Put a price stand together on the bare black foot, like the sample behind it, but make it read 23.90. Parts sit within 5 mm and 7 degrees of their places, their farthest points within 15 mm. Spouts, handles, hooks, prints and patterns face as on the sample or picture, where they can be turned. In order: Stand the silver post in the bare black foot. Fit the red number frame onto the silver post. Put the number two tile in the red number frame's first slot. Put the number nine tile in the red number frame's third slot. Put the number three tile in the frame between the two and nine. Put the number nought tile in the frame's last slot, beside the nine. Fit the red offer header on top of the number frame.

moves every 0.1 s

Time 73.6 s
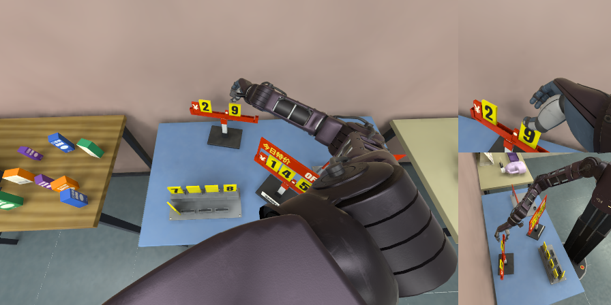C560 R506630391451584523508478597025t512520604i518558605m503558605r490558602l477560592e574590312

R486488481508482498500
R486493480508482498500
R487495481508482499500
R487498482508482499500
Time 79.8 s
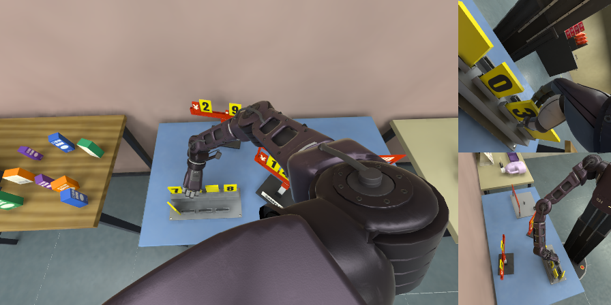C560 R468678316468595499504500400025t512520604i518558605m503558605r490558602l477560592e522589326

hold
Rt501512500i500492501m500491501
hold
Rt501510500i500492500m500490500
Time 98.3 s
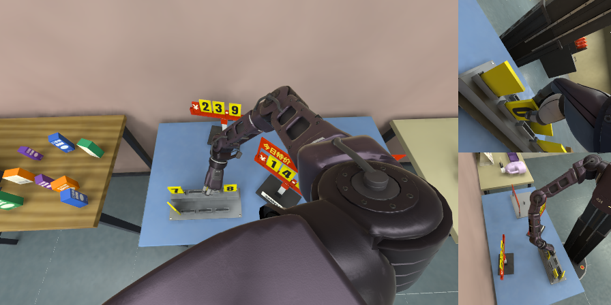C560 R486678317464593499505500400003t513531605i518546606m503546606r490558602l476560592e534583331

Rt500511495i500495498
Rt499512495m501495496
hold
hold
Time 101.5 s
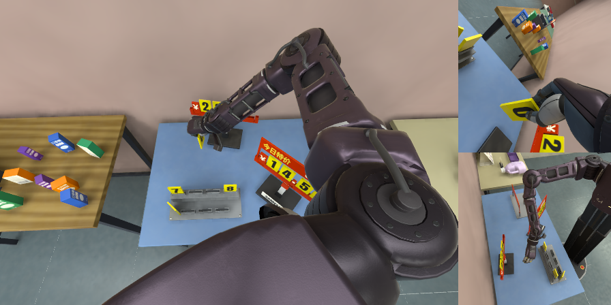C560 R476647360505593536401499515002t513531604i518546605m504545605r490558602l476560592e541557339

R510495512500519500500e510505498
R511496511501519500500e512508497
R512496510501520500500e511509497
R513496510500519500500e511509497
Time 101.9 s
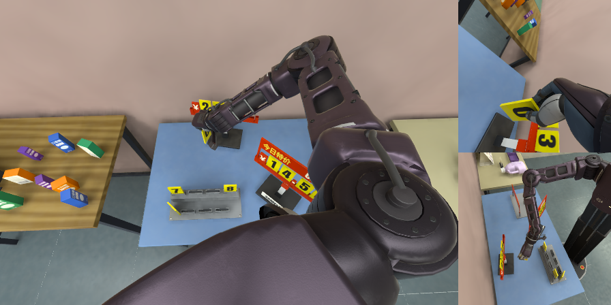C560 R481646365514593533409499542002t513531604i518546605m504545605r490558602l476560592e545559338

R513496511500519500500
R513496511500519500500
R513496511500520500500
R514497510500520500500
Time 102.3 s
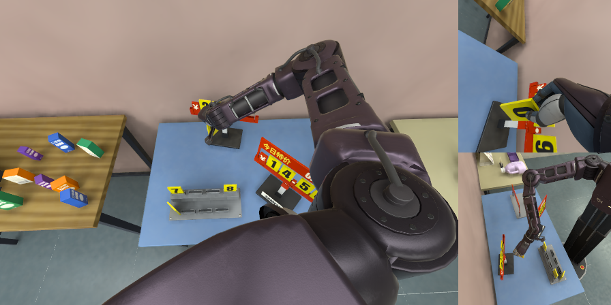C560 R486645369521593529422499562002t513531604i518546605m504545605r490558602l476560592e548561338

R515497509501520500500
R516497509501519500500
R516496510500519500500e500499500
R517496510500519500500e498497501
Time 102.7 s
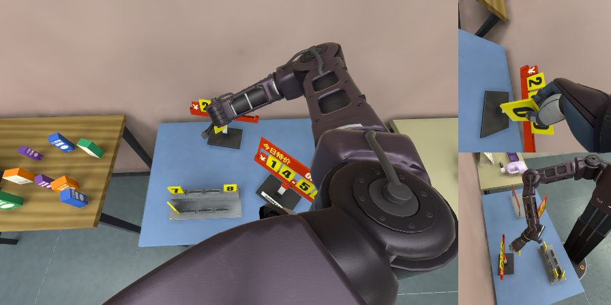C560 R494644374529593521445499584002t513531604i518546605m504545605r490558602l476560592e548562338

R517496510500519500500
R518497510500519500500
R519497510500520500500
R520497510500520500500
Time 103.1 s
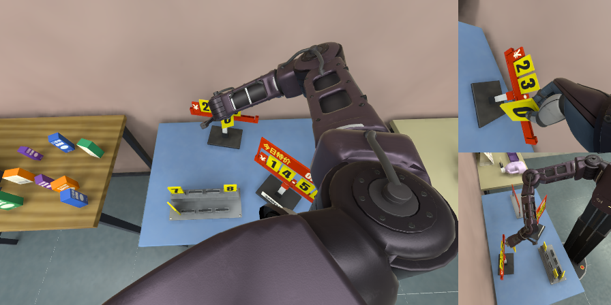C560 R502643378533594512470499595002t513531604i518546605m504545605r490558602l476560592e548562338

R522497510500519500500e499498501
R524496511500519500500e501495501
R526496512501520500500e503497500
R527496512500519499500e505499499
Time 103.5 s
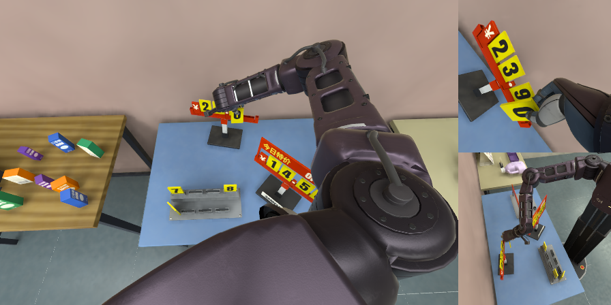C560 R510642382534594504494499600002t513531604i518546605m504545605r490558602l476560592e549561338

R527497511500516499500e505499499
R525496510500513500500
R520497507
R514498505500503500500
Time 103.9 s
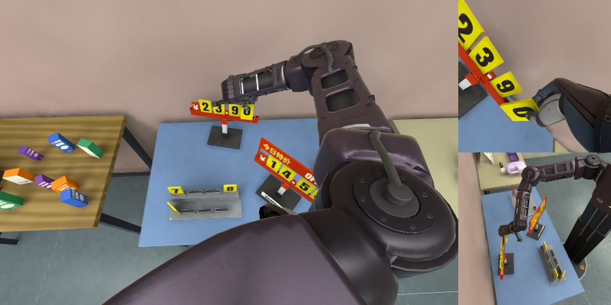C560 R521641387535594497512499599002t513531604i518546605m504545605r490558602l476560592e552560337

R508499502
hold
hold
hold
hold
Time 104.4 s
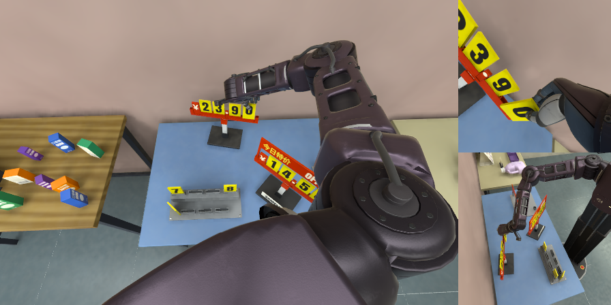C560 R523641387535594496513499599002t513531604i518546605m504545605r490558602l476560592e553560337

R500500506501501499500
R500502512
R499506512501502500500
R499509508501502500500
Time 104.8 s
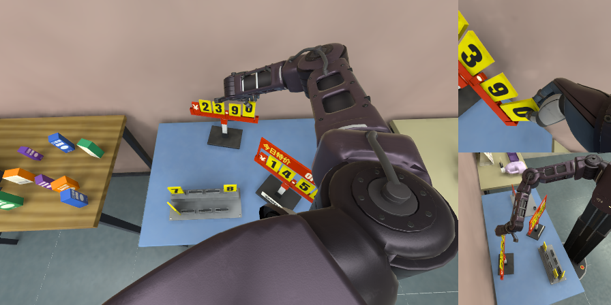C560 R523643392535594496515498599002t513531604i518546605m504545605r490558602l476560592e550562337

R499510503
R500509500
R500509499501499500500
R500509499
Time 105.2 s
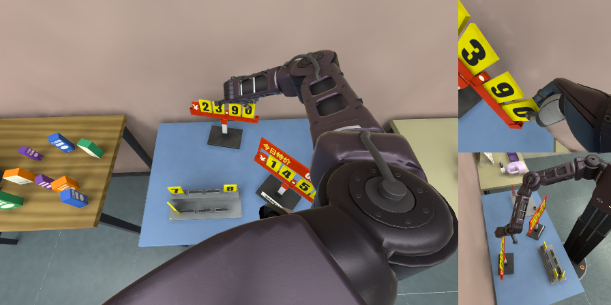C560 R523647393535593497515497599002t513531604i518546605m504545605r490558602l476560592e547565337

R500508500500499500500
R500506500500499500500
hold
hold
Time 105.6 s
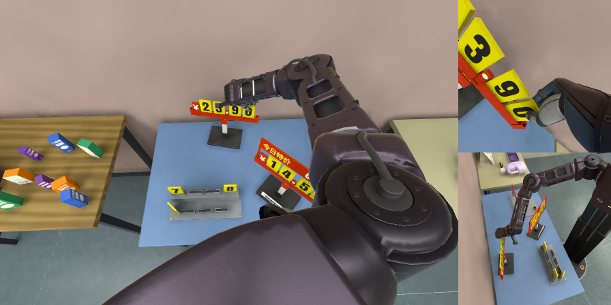C560 R523649393536593497514497599002t513531604i518546605m504545605r490558602l476560592e546567336

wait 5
R500499498
hold
hold
hold
Rt499501500i499500500m500500501
Rt500499500i500499500m500499500
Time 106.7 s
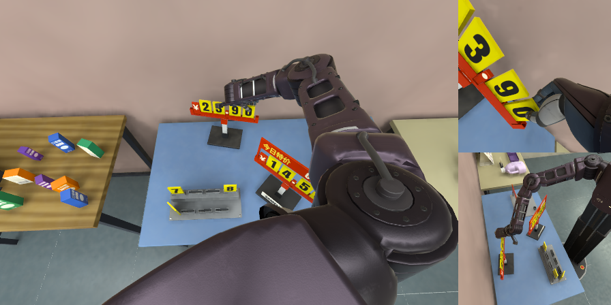C560 R523649393536593497514497599003t513530605i518546605m504546606r490558602l476560592e547567336

Rt500498500i500502500m500502500r500502500l500502500
Rt500497500i501504500m500504499r500505500l500505500
Rt500491500i500512500m500510500r500510500l501508500
Rt500492500i500510500m500510500r500505500l500505500
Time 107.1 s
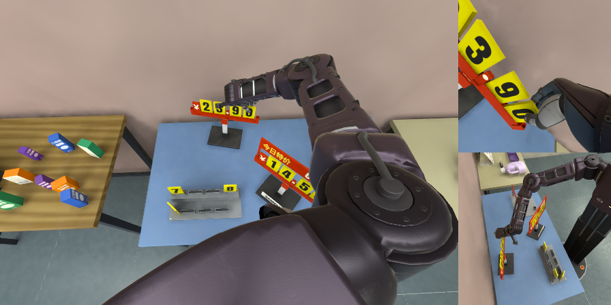C560 R523649393536593497514497599016t513524605i518554605m504553605r489565602l477567592e547567336

Rr500499500l500499500
Rr500494500l500495500
Rr500493500l500494500
Ri499500500l500495500
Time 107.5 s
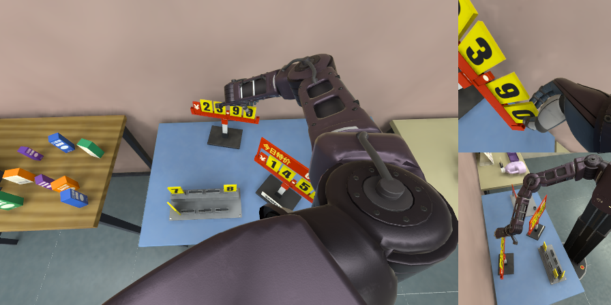C560 R523649393536593497514497599024t513521604i518558605m504558605r489560602l477562592e547567336

hold
hold
R500483498
R500468498500500501500e515478503
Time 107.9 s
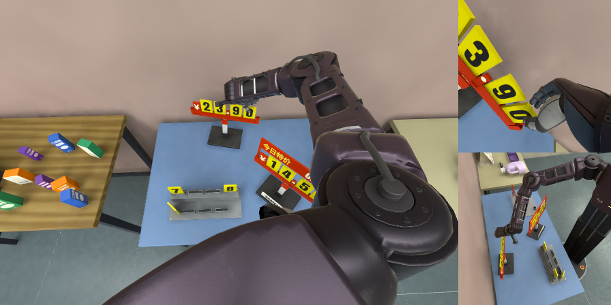C560 R523645393535593498514497599024t513521604i517558605m504558605r490558602l477560592e548566336

R502462495500499503500e522473502
R506464489501499506500
R513467480502499511500
R520470473502498516500
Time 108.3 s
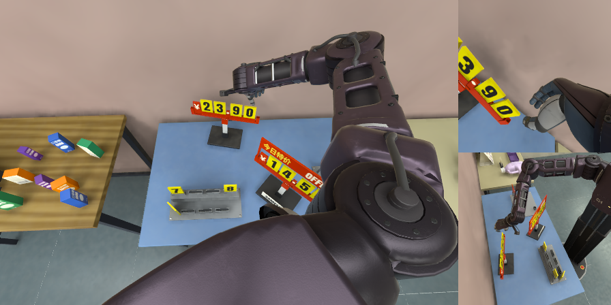C560 R526631388525597500513497599024t513521604i517558605m504558605r490558602l477560592e561555335

R523475468502497519500
R523479467502497520500
R521483467502497520500
R521485467503498520500
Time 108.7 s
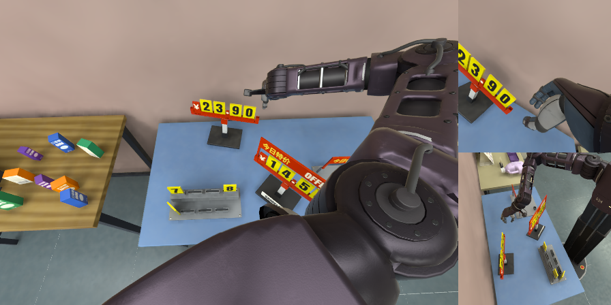C560 R534623375497600504509497600024t513521604i517558605m504558605r490558602l477560592e585551322

R522486467503498520500
R523486466502497519500
R524485464502497518500
R524485463502498517500
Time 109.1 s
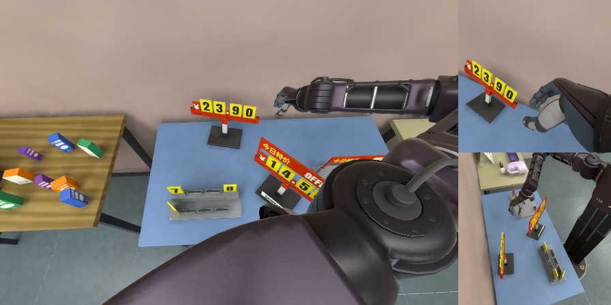C560 R543617362470595507507495600024t513521604i517558605m504558605r490558602l477560592e602547302

R521487467501498512500e523492450
R516490473500499506500e516496461
R508494485
hold
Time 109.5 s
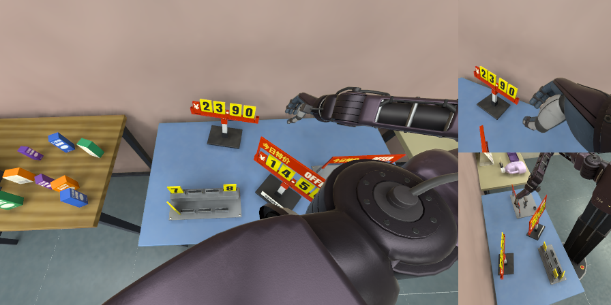C560 R549613353462592507506494600024t513521604i517558605m504558605r490558602l477560592e609545286

R498501501500500500500
R498501501
hold
hold
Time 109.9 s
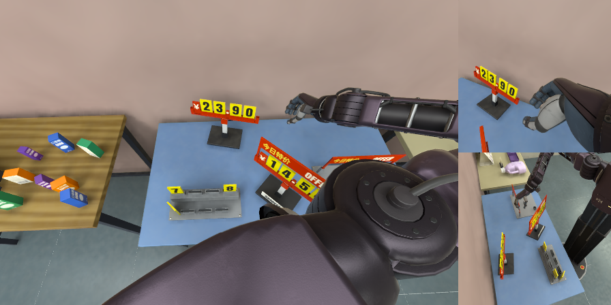C560 R549613352462592508506494600024t513521604i517558605m504558605r490558602l477560592e609545285

hold
hold
R498501501
hold
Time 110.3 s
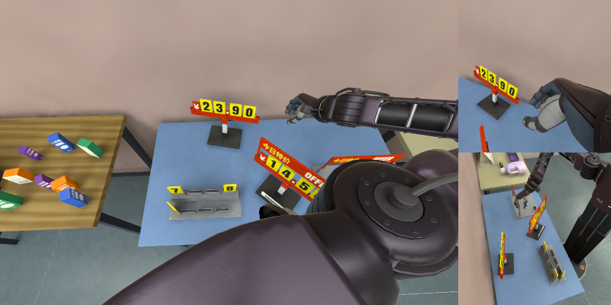C560 R549613353462592507506494600024t513521604i517558605m504558605r490558602l477560592e609545285

hold
hold
hold
B497495500
B493486501
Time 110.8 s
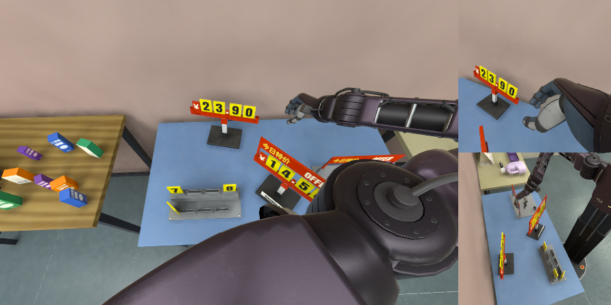C560 R549613353463592508506494600024t513521604i517558605m504558605r490558602l477560592e610545285

B487476503
B482467504
B478459504
B475453504
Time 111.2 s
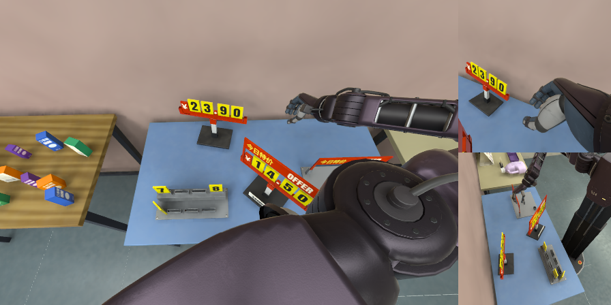C560 R550613353462592508506494600024t513521604i517558605m504558605r490558602l477560592e607545285

B473450504
B472448505
B472447505
B473449505
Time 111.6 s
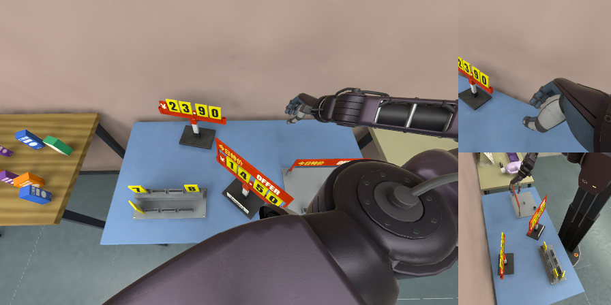C560 R549613353462592508506494600024t513521604i517558605m504558605r490558602l477560592e606545285

B475453504
B478459504
B483467503
B487476503
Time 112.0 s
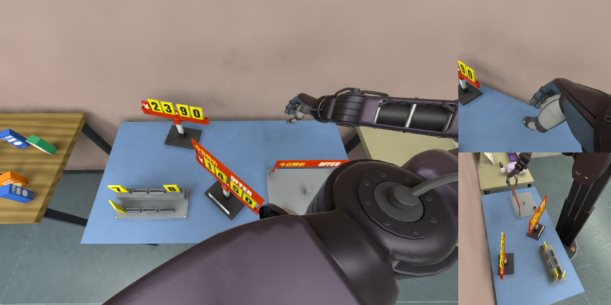C560 R548613353462592508506494600024t513521604i517558605m504558605r490558602l477560592e607545286

B492486502
hold
hold
hold
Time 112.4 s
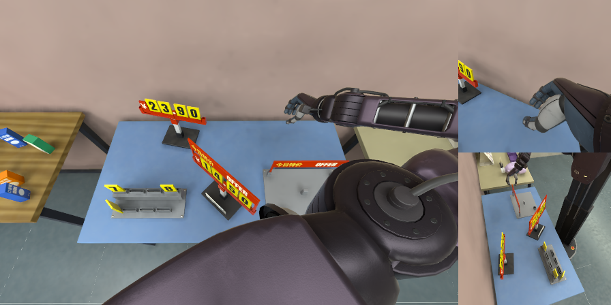C560 R548613353462592508506494600024t513521604i517558605m504558605r490558602l477560592e609545286

hold
hold
hold
hold
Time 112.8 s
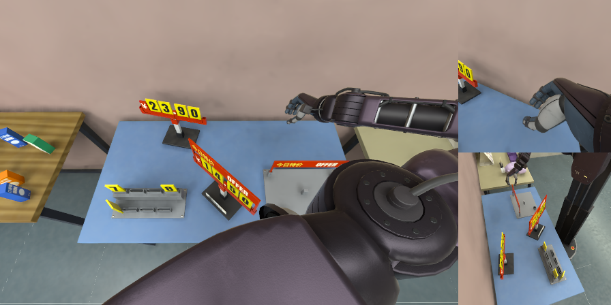C560 R549613353462592507506494600024t513521604i517558605m504558605r490558602l477560592e609545285

hold
hold
R498502500
R499507500e500507500
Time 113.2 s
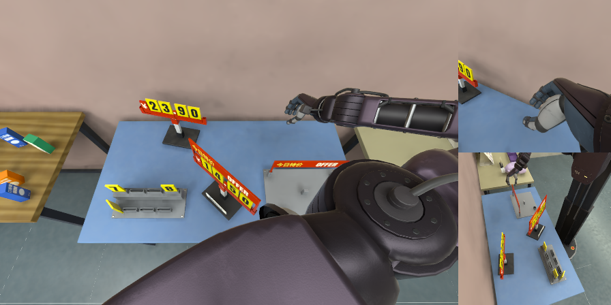C560 R549614353462592508506494600024t513521604i517558605m504558605r490558602l477560592e609545286

R499514500e500514499
R499520500e500519500
R499525500e499522502
R499526500e500523501
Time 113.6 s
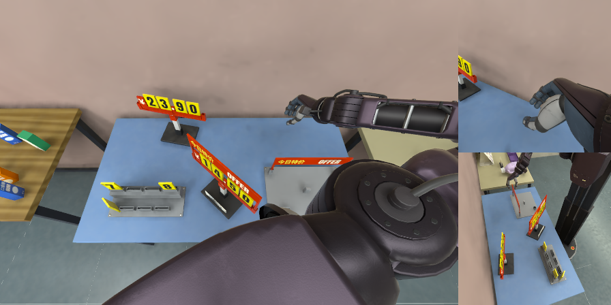C560 R549615353462592507506494600024t513521604i517558605m504558605r490558602l477560592e609544286

R498525499e500524500
R498524499e500524500
R499523499e500524500
R499524500e500524500
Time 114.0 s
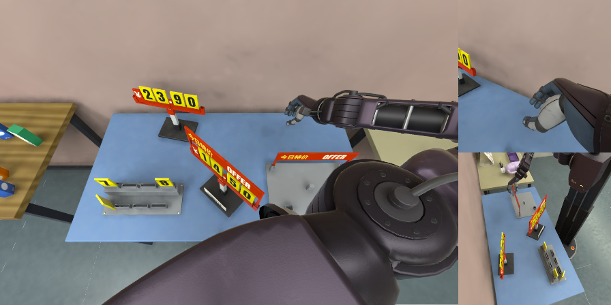C560 R549615353462592508506494600024t513521604i517558605m504558605r490558602l477560592e609544286

R499523500e500523500
R499523500e500523500
R499521500e500523499
R499522500e500523500
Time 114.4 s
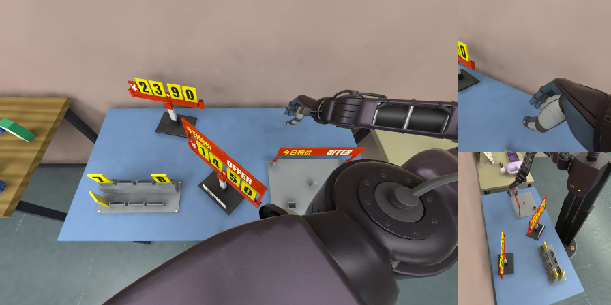C560 R549615353462592508506494600024t513521604i517558605m504558605r490558602l477560592e609545286

R498523500e500523500
R498523500e500523500
R499519500e500521499
R499514499e501518497
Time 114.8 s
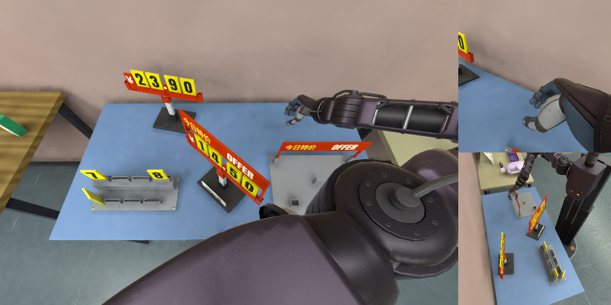C560 R549615353462592507506494600024t513521604i517558605m504558605r490558602l477560592e609545286

R499507499e501510498
hold
R499500500
hold
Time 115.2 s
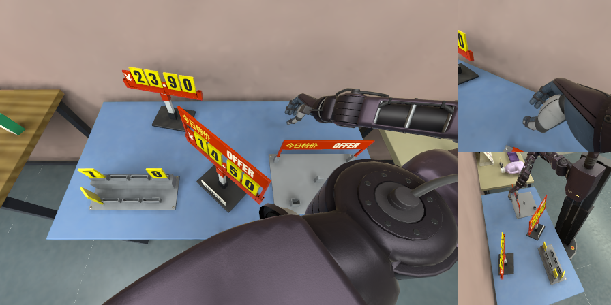C560 R549614353462592508506494600024t513521604i517558605m504558605r490558602l477560592e609545285

hold
R512504497500499502500
R526507493499499504500
R539510489498498506500
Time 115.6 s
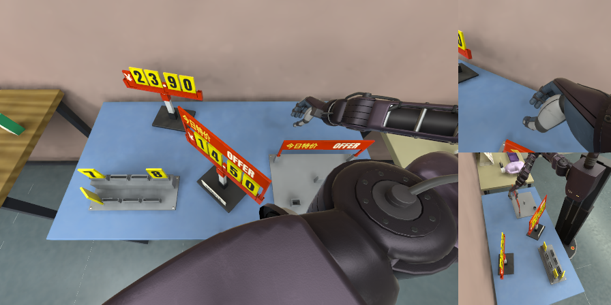C560 R556616351459591506505496600024t513521604i517558605m504558605r490558602l477560592e610544282

R545511488498498508500
R549512489498497509500
R546511489498497509500
R540510490499497508500
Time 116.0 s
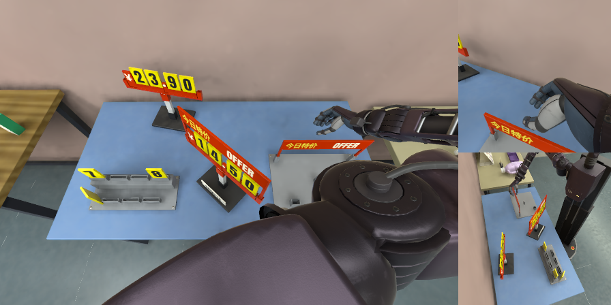C560 R575620346448585502501499600024t513521604i517558605m504558605r490558602l477560592e610535279

R534509491499498506500
R529507493499499504500
R523506494499499503500
R517505495
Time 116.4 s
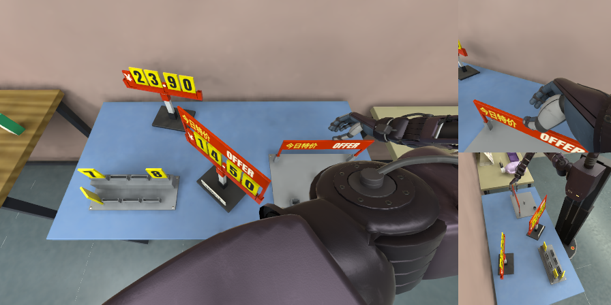C560 R587623343443582500499500600024t513521604i517558605m504558605r490558602l477560592e610535281

R511504496
R505501498
hold
R499500500
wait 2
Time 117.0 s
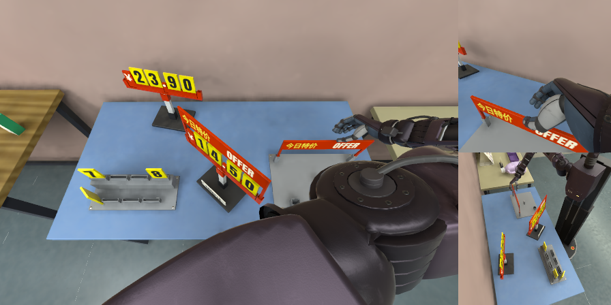C560 R589624343443582500499500600024t513521604i517558605m504558605r490558602l477560592e610535282

hold
hold
R493509501
R489519501
R490523501
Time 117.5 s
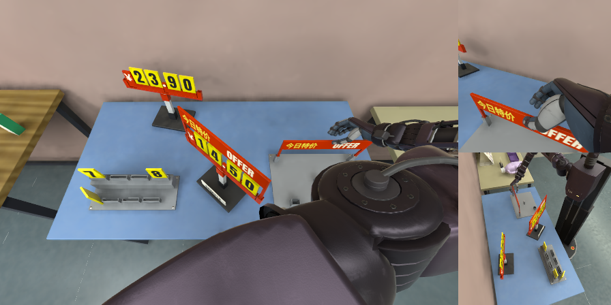C560 R587629343442582500499500600024t513521604i517558605m504558605r490558602l477560592e610538283

R494522500e499518508
R496519500e499516507
R498515500
R499508500
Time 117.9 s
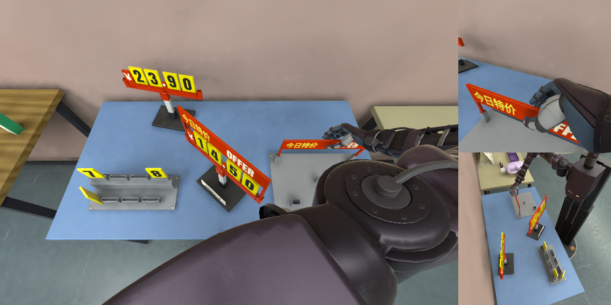C560 R586635343442582500499500600024t513521604i517558605m504558605r490558602l477560592e609544286

hold
hold
hold
Rt501512500i501492500m499491501
hold
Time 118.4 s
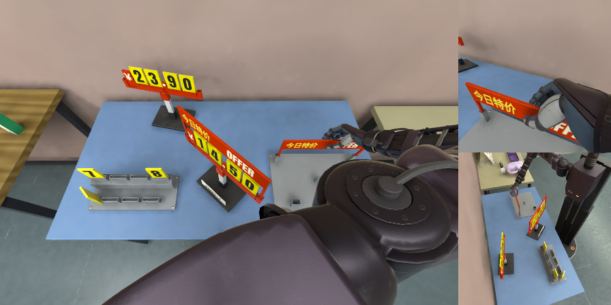C560 R586636343443582500499500600021t513523605i518556606m504556605r490558602l477560592e609544286

Ri500492500m500490500
Ri499494500
Rt500504499
Rt499506499m500497499
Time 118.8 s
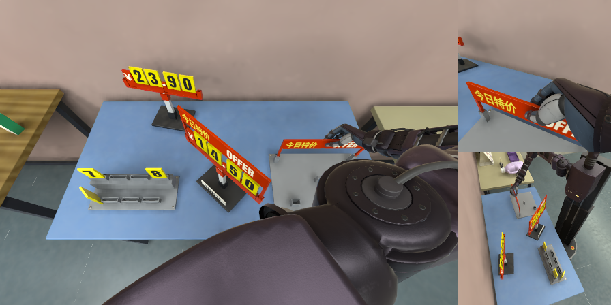C560 R586635343443582500499500600004t513531605i517547606m503547606r490558602l477560592e609544286

Rt499507498i500497499m500496498
Rt499509497i501496499m500495498
Rt499511496i501495498m500494497
Rt499512495i500494497m500493497
Rt499513495i499493497
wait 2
R499479500
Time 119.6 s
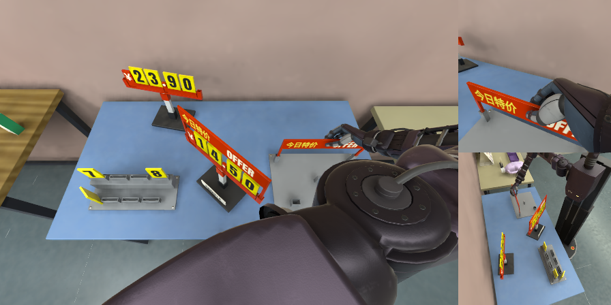C560 R586635343443582500499500600002t512532605i518546605m502546605r490558602l477560592e609544286

R499459500
R496452500
R490461501500501500500
R479468506
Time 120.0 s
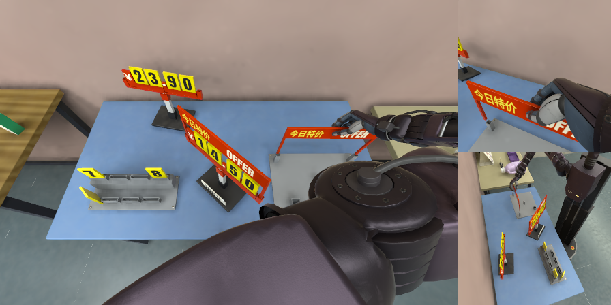C560 R584618344443582500501500600002t512532604i518546605m502546606r490558602l477560592e610532280

R467472509
R455477511501501500500
R447481513501502500500
R444484514501502501500
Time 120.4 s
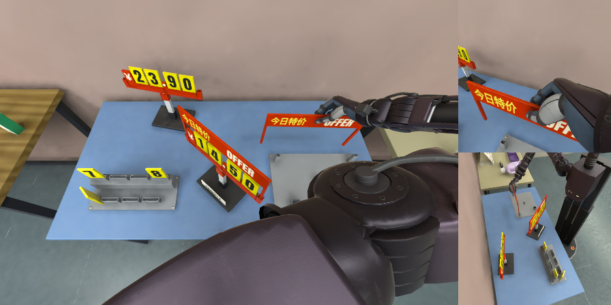C560 R565609348443582502502499600002t512532604i518546605m502546606r490558602l477560592e609528279

R443486514500502501500
R443487514500502500500
R443488514500502500500
R444488514501502500500
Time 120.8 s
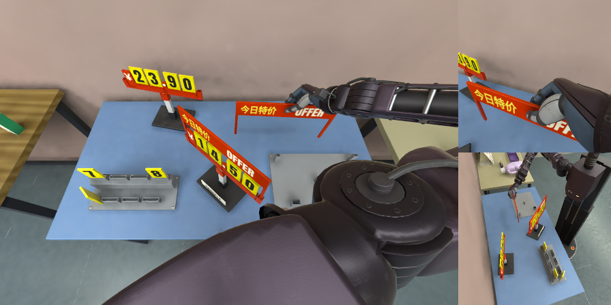C560 R543604354443582503505499600002t512532604i518546605m502546606r490558602l477560592e609537285

R443489513501503500500
R443489513501503500500
R442488514501503500500
R443488514501503500500
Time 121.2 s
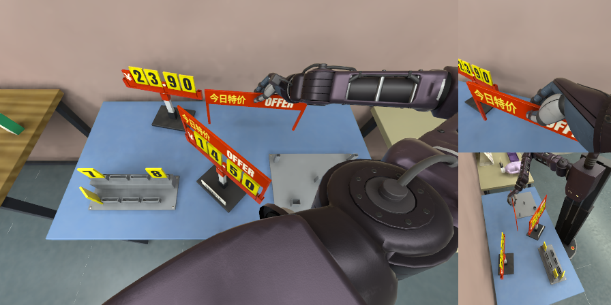C560 R520599359443582507509498600002t512532604i518546605m502546606r490558602l477560592e602545302

R444489513501503500500
R444488513
R444488514501502500500
R444488514501503500500
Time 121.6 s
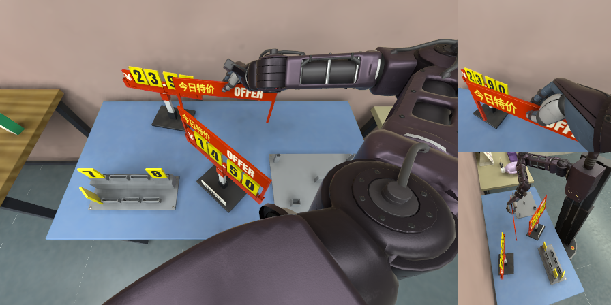C560 R500595364443582509512498599002t512532604i518546605m502546606r490558602l477560592e587550321

R444488514501503500500
R444488514501503501500
R445489515e449501526
R445488516501502500500e445497523
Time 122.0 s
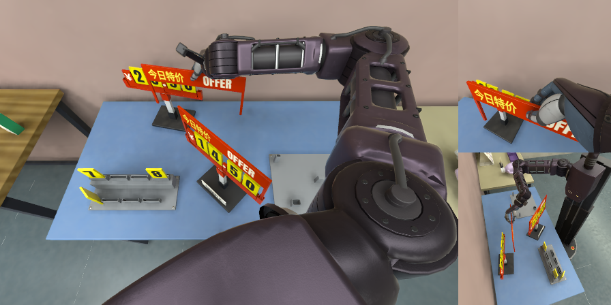C560 R475590372443581512516497599002t512532604i518546605m502546606r490558602l477560592e566553334

R446488516501502500500
R446488517501502500500
R449487518501502500500
R454489518
